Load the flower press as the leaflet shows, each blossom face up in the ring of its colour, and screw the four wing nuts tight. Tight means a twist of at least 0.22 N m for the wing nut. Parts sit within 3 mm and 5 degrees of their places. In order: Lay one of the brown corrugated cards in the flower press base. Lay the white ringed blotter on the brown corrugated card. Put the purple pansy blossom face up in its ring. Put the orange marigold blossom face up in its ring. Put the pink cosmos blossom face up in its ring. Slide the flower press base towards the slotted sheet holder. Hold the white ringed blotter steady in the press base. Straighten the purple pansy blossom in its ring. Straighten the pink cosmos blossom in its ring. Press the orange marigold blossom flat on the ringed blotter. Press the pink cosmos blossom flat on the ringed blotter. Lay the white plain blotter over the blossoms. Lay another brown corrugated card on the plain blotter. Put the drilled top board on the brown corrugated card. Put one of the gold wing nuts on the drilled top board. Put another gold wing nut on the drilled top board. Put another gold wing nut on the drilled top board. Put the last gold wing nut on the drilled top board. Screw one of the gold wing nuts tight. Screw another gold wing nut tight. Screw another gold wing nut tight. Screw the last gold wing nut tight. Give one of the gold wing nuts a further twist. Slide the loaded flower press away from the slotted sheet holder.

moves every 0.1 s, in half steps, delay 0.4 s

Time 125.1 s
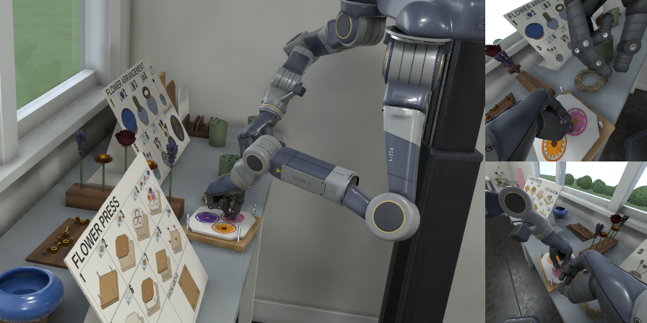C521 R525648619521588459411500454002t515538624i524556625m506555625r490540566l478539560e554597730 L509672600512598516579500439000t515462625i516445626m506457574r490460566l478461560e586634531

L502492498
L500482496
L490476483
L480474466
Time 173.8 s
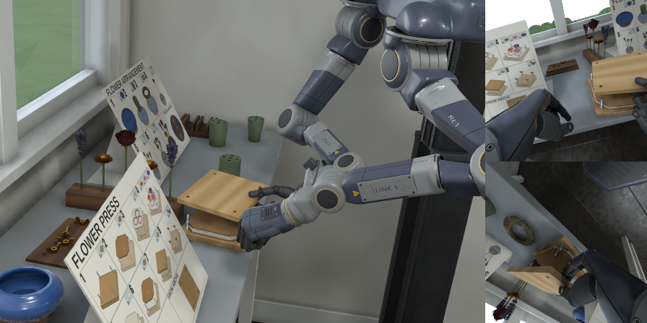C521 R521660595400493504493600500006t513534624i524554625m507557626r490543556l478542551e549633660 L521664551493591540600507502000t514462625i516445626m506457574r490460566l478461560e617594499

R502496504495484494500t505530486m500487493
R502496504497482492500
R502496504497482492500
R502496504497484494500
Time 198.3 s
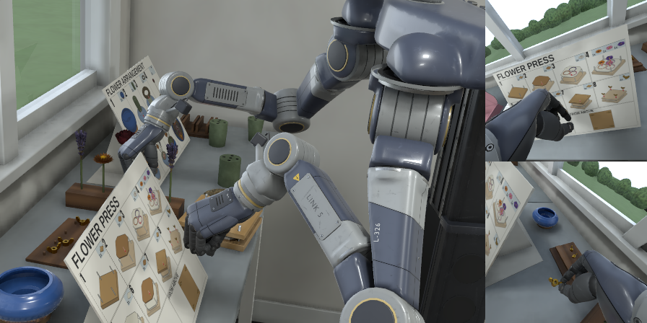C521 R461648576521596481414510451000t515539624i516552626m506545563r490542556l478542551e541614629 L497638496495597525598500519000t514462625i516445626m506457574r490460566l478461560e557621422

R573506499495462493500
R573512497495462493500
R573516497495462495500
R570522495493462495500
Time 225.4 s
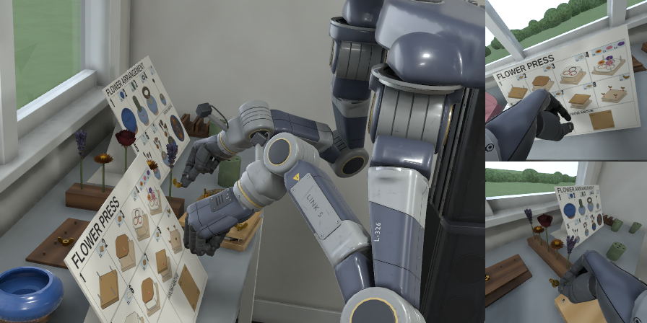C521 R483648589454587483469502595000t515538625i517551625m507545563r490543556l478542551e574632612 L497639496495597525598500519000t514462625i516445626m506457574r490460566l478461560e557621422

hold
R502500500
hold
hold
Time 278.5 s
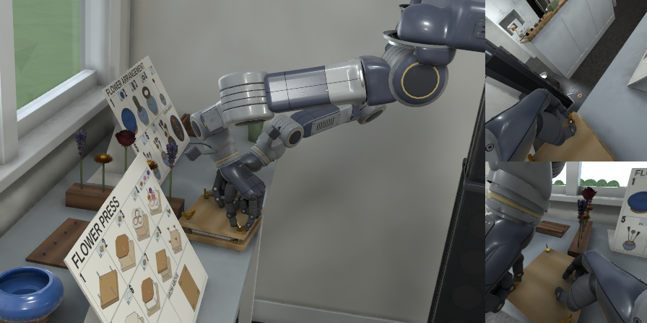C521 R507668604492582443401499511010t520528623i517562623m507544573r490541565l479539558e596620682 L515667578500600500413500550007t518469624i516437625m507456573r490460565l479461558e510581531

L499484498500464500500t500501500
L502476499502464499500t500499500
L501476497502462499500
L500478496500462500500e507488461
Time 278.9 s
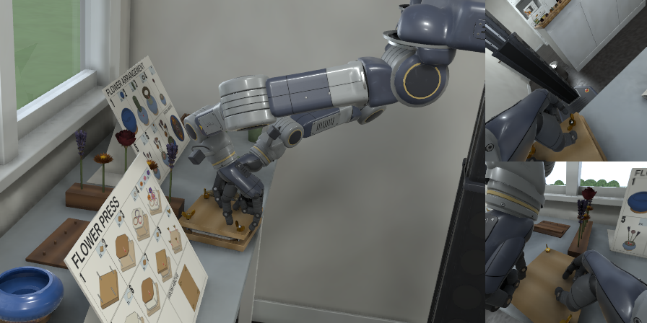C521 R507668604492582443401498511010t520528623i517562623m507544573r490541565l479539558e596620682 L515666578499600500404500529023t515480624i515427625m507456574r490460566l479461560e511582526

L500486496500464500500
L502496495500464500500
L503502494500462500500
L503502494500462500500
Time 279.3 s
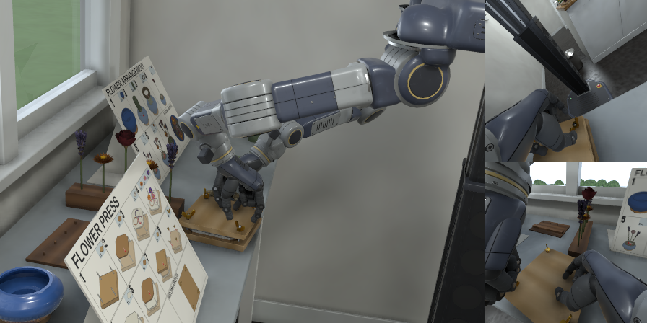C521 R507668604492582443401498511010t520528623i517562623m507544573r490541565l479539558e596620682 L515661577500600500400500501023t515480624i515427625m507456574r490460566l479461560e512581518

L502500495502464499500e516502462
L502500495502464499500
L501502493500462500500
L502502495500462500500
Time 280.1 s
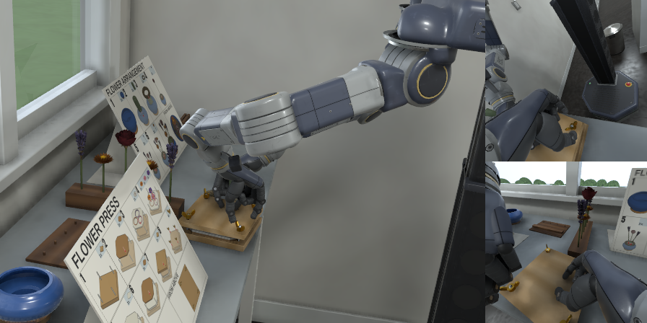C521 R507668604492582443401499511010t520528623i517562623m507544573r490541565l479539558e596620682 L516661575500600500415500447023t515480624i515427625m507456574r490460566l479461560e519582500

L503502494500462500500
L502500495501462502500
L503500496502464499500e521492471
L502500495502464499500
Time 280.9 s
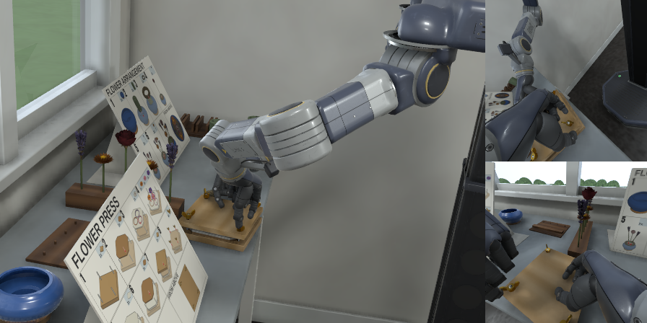C521 R507668604492582443401498511010t520528623i517562623m507544573r490541565l479539558e596620682 L517661573500600500457500410023t515480624i515427625m507456574r490460566l479461560e529581486

L503500496500462500500
L502502495500462500500e495460498
L503502494500462500500e495462498
L504500495500464500500e512498489
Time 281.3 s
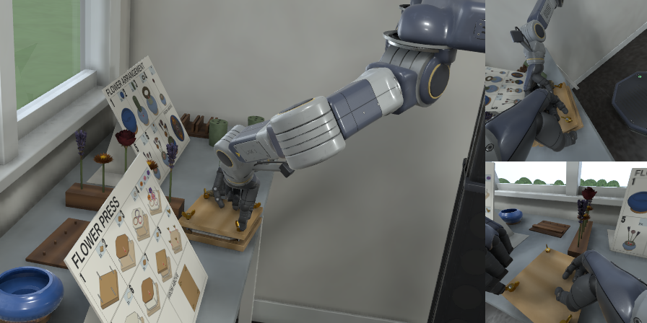C521 R507668604492582443401499511010t520528623i517562623m507544573r490541565l479539558e596620682 L517661571500600500484500401023t515480624i515427625m507456574r490460566l479461560e532578481

L504500495500464500500e539538471
L502500495500462500500
L501500493500460500500
L499500494500460500500
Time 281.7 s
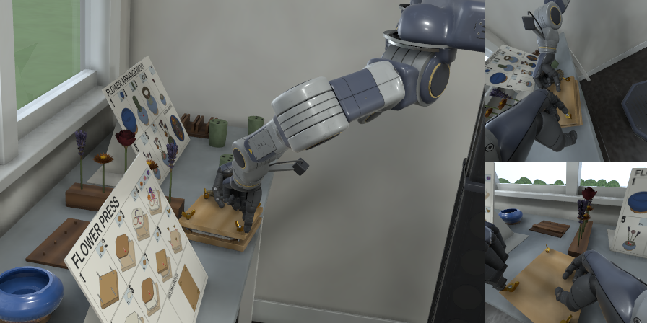C521 R507668604492582443401499511010t520528623i517562623m507544573r490541565l479539558e596620682 L517661570500600500512500401023t515480624i515427625m507456574r490460566l479461560e532570480

L500500496498462501500
L503502496498464501500
L502502495501464502500
L500500496500466500500
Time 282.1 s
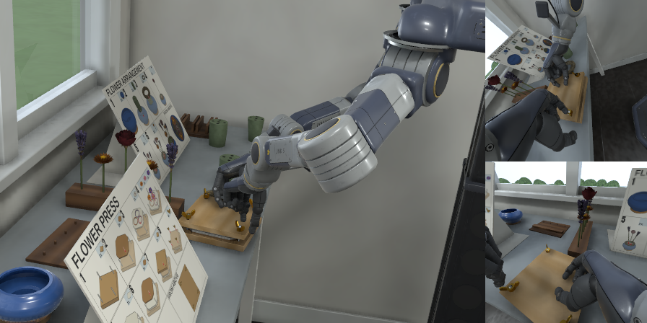C521 R507668604492582443401499511010t520528623i517562623m507544573r490541565l479539558e596620682 L518661569500600500540500408023t515480624i515427625m507456574r490460566l479461560e543582474

L501500497500476500500
L499500498498486501500
L500500500498492501500
hold
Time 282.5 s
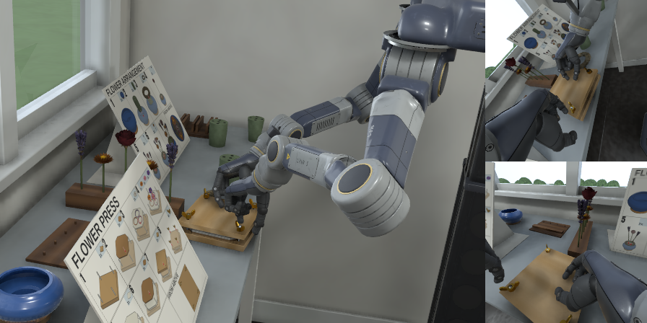C521 R507668604492582443401499511010t520528623i517562623m507544573r490541565l479539558e596620682 L518662568500600501564501423023t515480624i515427625m507456574r490460566l479461560e558598473

hold
hold
L492514506500512500500
L482524514499520498500
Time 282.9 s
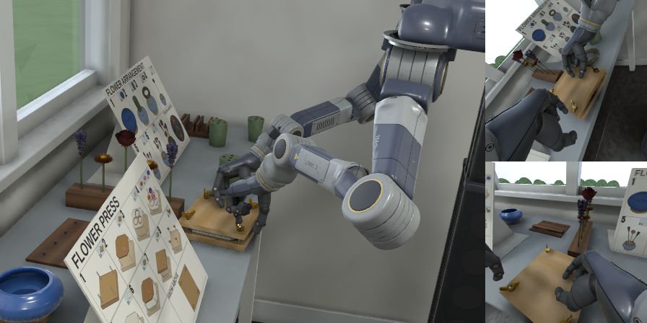C521 R507668604492582443401498511010t520528623i517562623m507544573r490541565l479539558e596620682 L518661568499600500571500430023t515480624i515427625m507456574r490460566l479461560e563605475

L480526517
L486520521
L496510522501496502500
L502502521501492502500
L509500522500490500500
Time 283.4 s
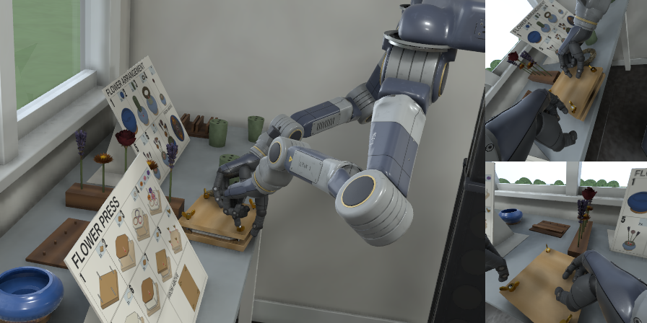C521 R507668604492582443401498511010t520528623i517562623m507544573r490541565l479539558e596620682 L517664569500600500566500425023t515480624i515427625m507456574r490460566l479461560e559603476

L515498519500488500500
L519498515
L519498510502496499500
L507498505
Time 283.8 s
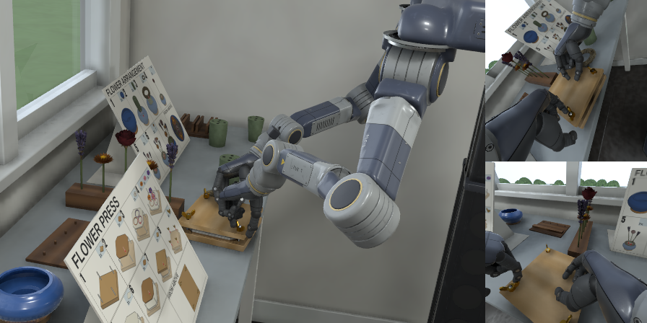C521 R507668604492582443401498511010t520528623i517562623m507544573r490541565l479539558e596620682 L515667573500600500567500426023t515480624i515427625m507456574r490460566l479461560e557608480

L494496501
L493498499i501503500
Li501503500
Li500501500
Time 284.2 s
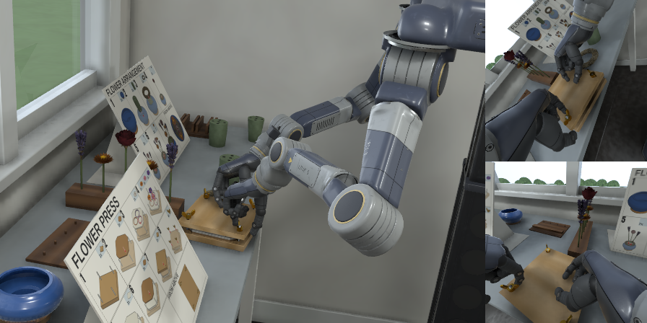C521 R507668604492582443401499511010t520528623i517562623m507544573r490541565l479539558e596620682 L517667575500600499572500431024t515480624i514425625m507456574r490460566l479461560e560613483

hold
L500500500500498500500t500496500
L497498504500490500500t500492500
L494498505500484500500t501490498i501511498m500500499r500500499l500500499
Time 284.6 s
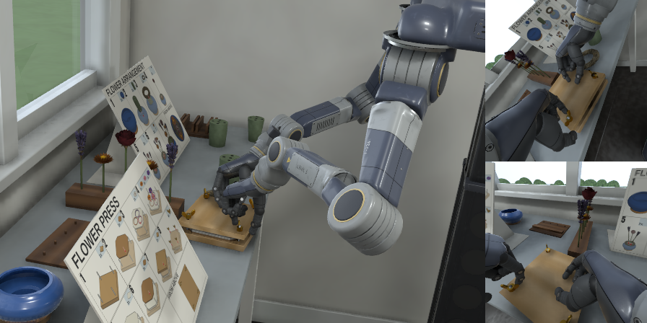C521 R507668604492582443401498511010t520528623i517562623m507544573r490541565l479539558e596620682 L516666576500600500572500430023t515480624i515427625m507456574r490460566l479461560e560612482

L494500505500482500500t502477493i503526493m500500497r500500497l500500497
L494500505500484500500t500499500i500501500m499500500r499500500l501500500
L497500506500488500500t499503502i499492502r500500501l500500501
L499502507500490500500t500504502i500498502m500500501r500500501
L497504504500492500500t502482494i503521493m500500498r500500498l500499498
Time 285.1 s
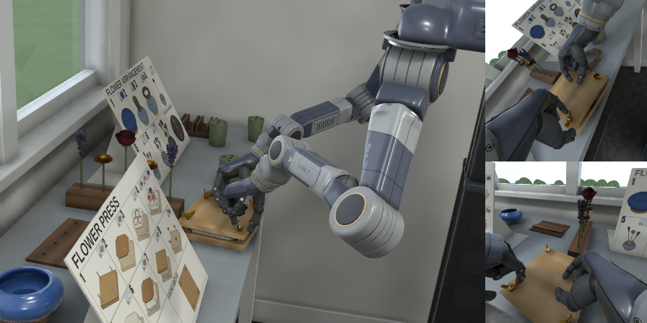C521 R507668604492582443401498511010t520528623i517562623m507544573r490541565l479539558e596620682 L516666576500600500576500435015t515473624i515429625m507456574r490460566l479461560e561615484

L496504502500494500500t504466484i506538483m500500497r500500497
L499504503500504500500t499502501i499499501m500500501r500500501l501500501
L502502504500516500500t500493498i501506498m500500499r500500499l501500500
L502504504500528500500t501483493i503514493m500500497r500500497l500500498
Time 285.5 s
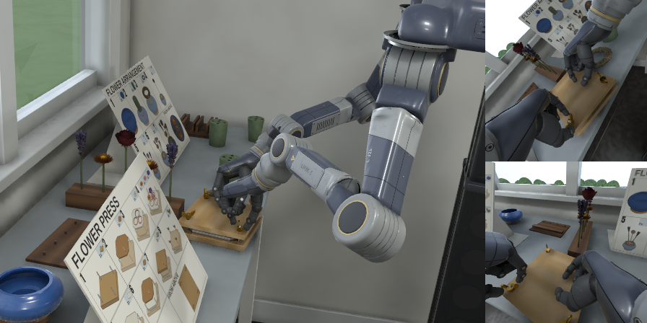C521 R507668604492582443401498511010t520528623i517562623m507544573r490541565l479539558e596620682 L515666577500600500582500443009t515469624i515433625m506456574r490460566l478461559e563619488

L502504504500536500500t500490496i502509496m500500497r500500497l500500497
L502504504500540500500t499493498i500505498m500500497r500500497l500500498
L505504504499540498500t498497500i499502500m500500497r500500497l501499498
L505504504499540498500t498500501i499499501m500500497l501499498
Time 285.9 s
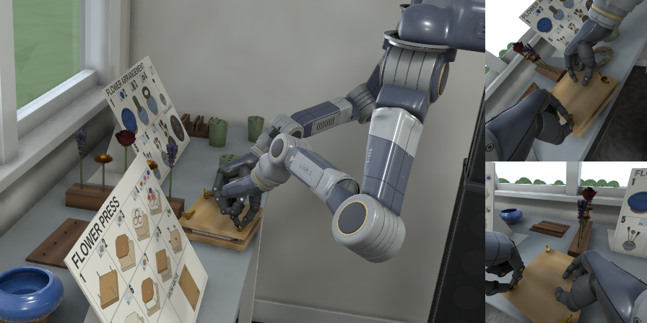C521 R507668604492582443401498511010t520528623i517562623m507544573r490541565l479539558e596620682 L514666577500600500581500441000t517460622i516445623m506457573r490460565l479461559e563618488

L505504504502540499500t497503501i499497501m500500497r500499497l500499498
L504506503502540499500t497504501i499496501m500499498
L504506503501540497500t497504501i499496501m500499500r500499500
L504506503499540498500t497505501i499496501m500500502r500500502l500501501
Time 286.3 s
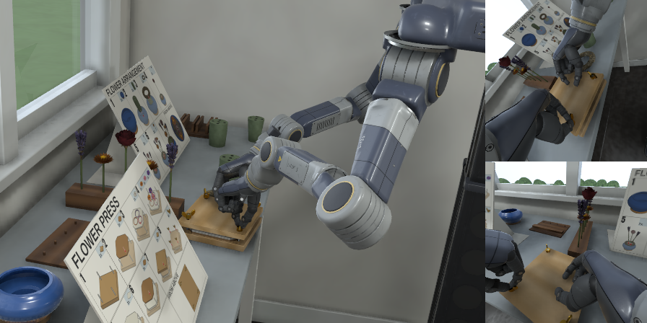C521 R507668604492582443401498511010t520528623i517562623m507544573r490541565l479539558e596620682 L514666577500600499562500422000t518459622i517445623m506456568r490460561l479460555e553608482

L504506503500540500500t498505502i500498501m500501503r500500503l500501502
L502504499500538500500t498505501m500501503r500500503l501501503
L501504497500538500500m500500503r500500503
L499504498500538500500i500500499m500500503l500500502
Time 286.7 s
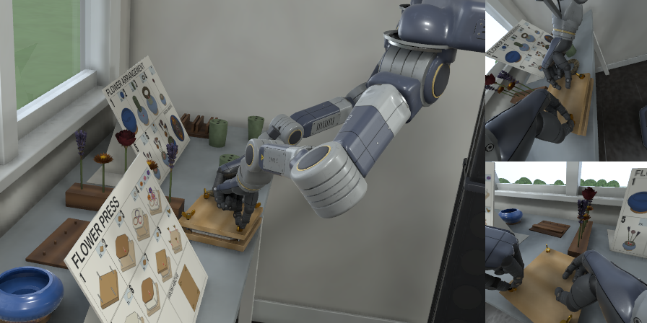C521 R507668604492582443401498511010t520528623i517562623m507544573r490541565l479539558e596620682 L514666577500600500537500407000t518460622i516441624m506455566r490459558l478459553e541593480

L500504500500540500500
L502504499500540500500r500500501l500500501
L502504499500540500500t496503501i500502500m500500501
L502504499500540500500t496498500i501507499m500500499
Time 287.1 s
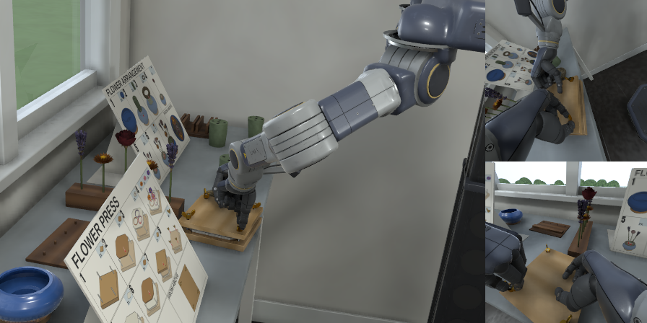C521 R507668604492582443401498511010t520528623i517562623m507544573r490541565l479539558e596620682 L514666578500600500510500400000t519462623i515437626m506457569r490459562l479460556e529579485

L499504498500540500500m500500498r500500498l500500498e491518518
L500504500500540500500m500500497r499500497
L500504500500538500500m500500497l500500498
L499504498500540500500t496499500i501505499m500500497r500499497l500499498e483508527
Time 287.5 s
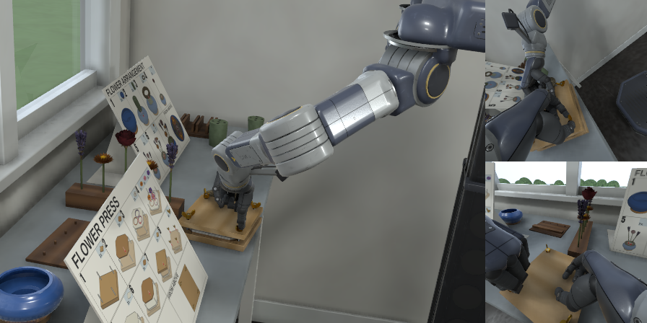C521 R507668604492582443401498511010t520528623i517562623m507544573r490541565l479539558e596620682 L515666578500600500481500402001t519462623i515437625m507456572r490459563l479460557e529583486

L499504498500540500500t496501500i501504499r500499498
L499504498500540500500i501503499m499500500r500499500l501500500
L500504500500540500500t495502501m500500502r500501502e477500534
L499504498500540500500t494503501i500502500l501501502
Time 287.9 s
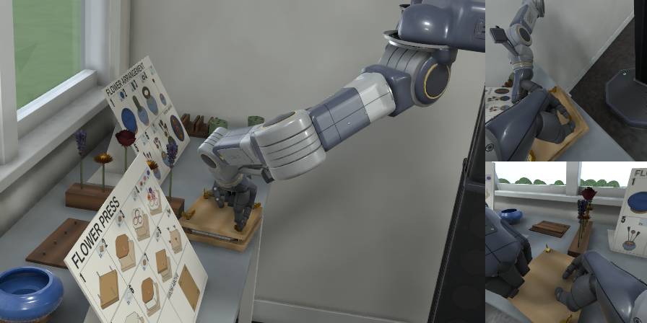C521 R507668604492582443401498511010t520528623i517562623m507544573r490541565l479539558e596620682 L515666578500600500455500411000t520462623i515438625m507456569r490459561l478460555e527586490

L499504498500540500500t494503501m500500503r500501502
L499504498500540500500r500500502l500500502
L499504498500540500500m500500502r500500502e479496538
L499504498500540500500m500500502
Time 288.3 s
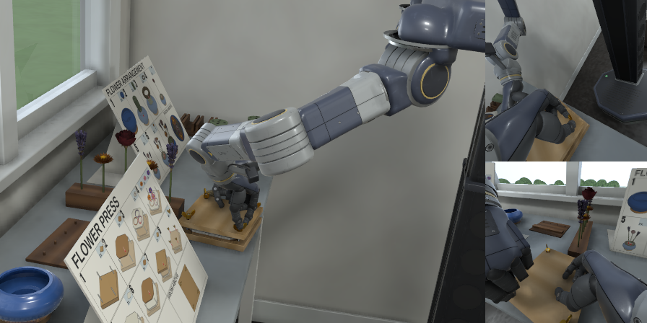C521 R507668604492582443401498511010t520528623i517562623m507544573r490541565l479539558e596620682 L515666578500600500431500427000t521462623i515437625m506456568r490458560l479460555e523587497

L499504498500540500500r500500501l500500501
L497504499500540500500
L497504499500538500500r500500501e483492541
L497504499498530501500
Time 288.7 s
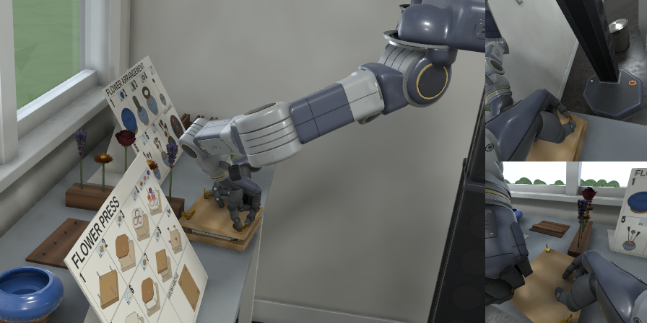C521 R507668604492582443401498511010t520528623i517562623m507544573r490541565l479539558e596620682 L515666578500600500413500450000t521462623i515437626m506457571r490459563l479460557e519587504

L497504499498522501500m500500501
L497504499500514500500l501500501
hold
hold
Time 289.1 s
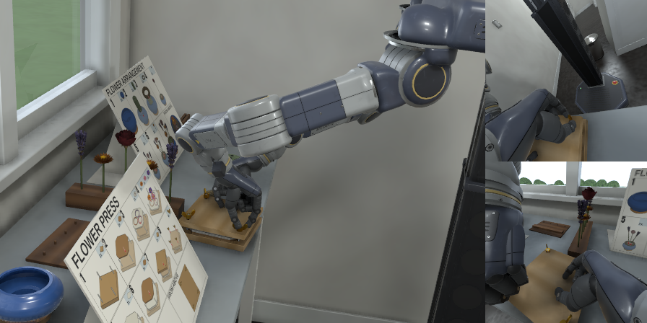C521 R507668604492582443401498511010t520528623i517562623m507544573r490541565l479539558e596620682 L515666578500600500403501476000t522462623i515436626m507457572r490459564l478460558e515586511

L499504498501510502500
L499504498501520502500
L497504499500530500500
L496504502500536500500
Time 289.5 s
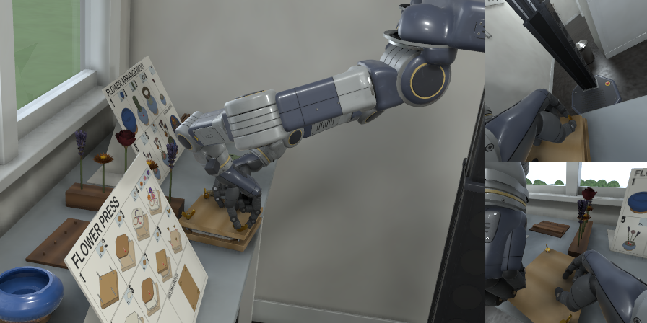C521 R507668604492582443401498511010t520528623i517562623m507544573r490541565l479539558e596620682 L515666578501600500401501485000t522462623i515436626m507457573r490459564l479460558e514585514

L497504504501538502500e488490538
L496504505501536502500i501505499
L497504506500530500500
L497504508502522499500
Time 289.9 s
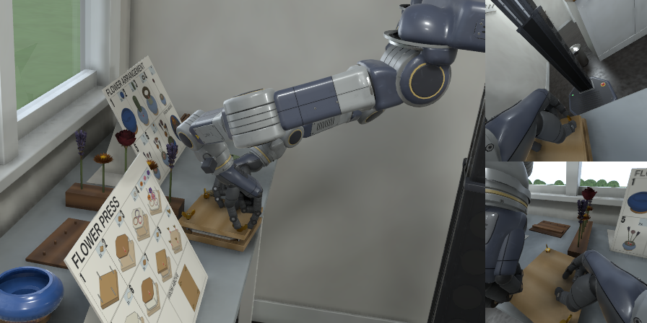C521 R507668604492582443401498511010t520528623i517562623m507544573r490541565l479539558e596620682 L515666577500600500400500498002t522462623i515434626m507457573r490459564l479460559e513585517

hold
hold
Lt493508501i500502499
hold
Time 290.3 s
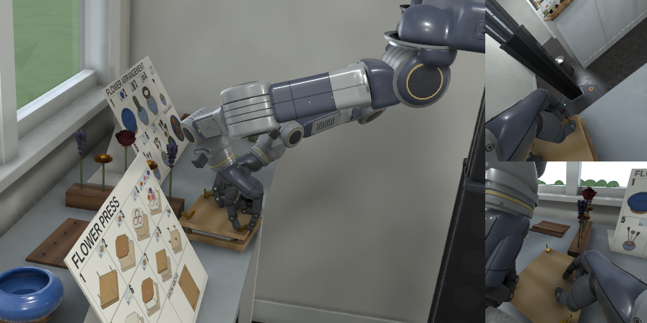C521 R507668604492582443401498511010t520528623i517562623m507544573r490541565l479539558e596620682 L515666576500600499403500522001t522461623i515435626m507457573r490459564l479460559e511583523

L500504509502504499500
L500502509503510501500
L498502510503516501500
L498502510502524499500t493507502
L498502510500532500500e494488532
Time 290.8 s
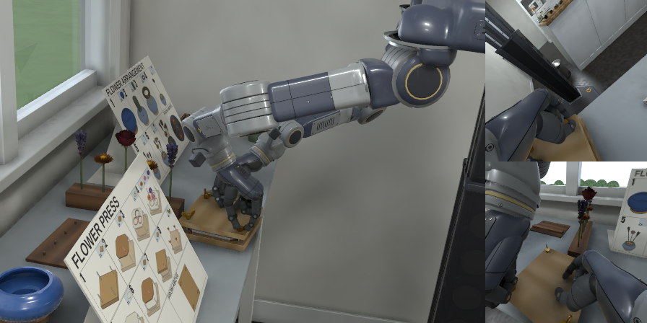C521 R507668604492582443401498511010t520528623i517562623m507544573r490541565l479539558e596620682 L515666576500600499404500527000t522461622i516437625m507457573r490459564l479460559e511583524

L501502511500534500500t492509502i500499500m500500501r500500502l500501501
L501502511502530499500t490511503
L501502511502522499500t487513503l500500501
L501502511503516501500t485515503
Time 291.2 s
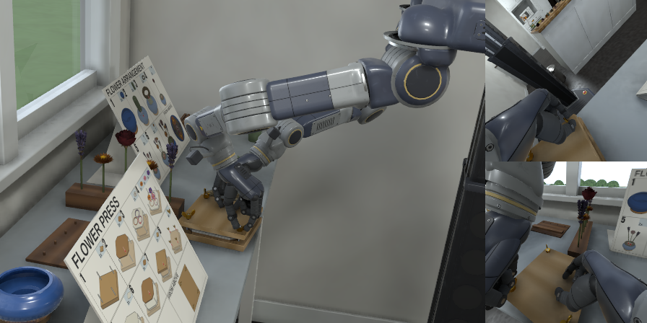C521 R507668604492582443401498511010t520527623i517562623m507544573r490541565l479539558e596620682 L515666576500600499408500540000t523460622i516438625m507457573r490459564l479460559e511583526

Lt483517503
Lt481519503
Lt480520503
Lt479522502
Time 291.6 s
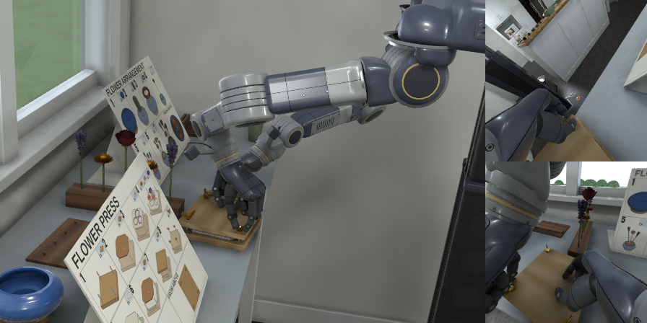C521 R507668604492582443401498511010t520527623i517562623m507544573r490541565l479539558e596620682 L514666576500600499417501556000t524460622i516437625m507457574r490459566l479461560e510581531

Lt478531501i499493500
L504502516t477537499i499490500
L503502514t477540498
L499502512t477540497
